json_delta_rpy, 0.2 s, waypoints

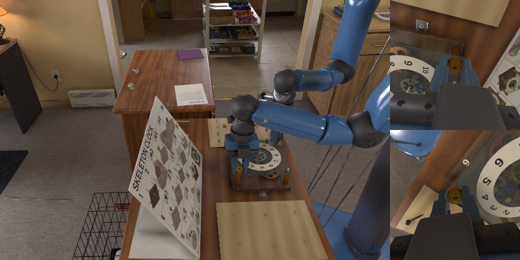R 349 -28 93, 0 0 -100, 67 74 0, 24. L 506 127 95, 0 0 -100, 100 3 0, 24. Base. Camera 645 834 752, 0 -81 -58, -100 2 -2

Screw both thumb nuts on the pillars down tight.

{"right": {"position": {"x": 0.2, "y": 0.0, "z": -0.3}, "rotation": {"roll": 0.0, "pitch": 0.0, "yaw": -22.5}, "grip": 0.00}, "left": {"position": {"x": 0.1, "y": 0.0, "z": -0.3}, "rotation": {"roll": 0.0, "pitch": 0.0, "yaw": -22.5}, "grip": 0.00}, "base": {"forward": 0.1, "left": -0.1, "turn_left": 0.0}}
